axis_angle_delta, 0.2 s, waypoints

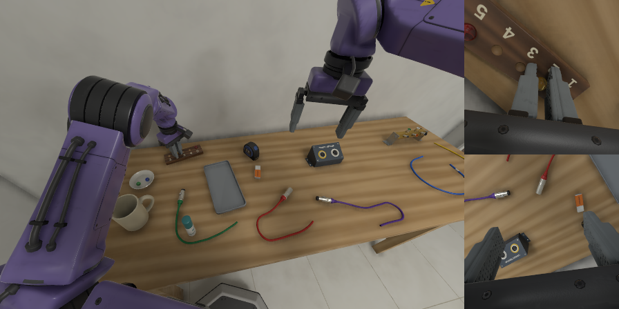R 477 -107 314, 0 0 -100, 0 100 0, 94. L 582 358 29, 0 0 -100, -92 39 0, 14. Base. Camera 129 17 552, 68 15 -72, 21 -98 0

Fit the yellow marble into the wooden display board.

right position: 0.0 0.0 0.0
left position: 0.0 0.0 -0.1; gripper: 3.5
base: 0.0 0.0 0.0
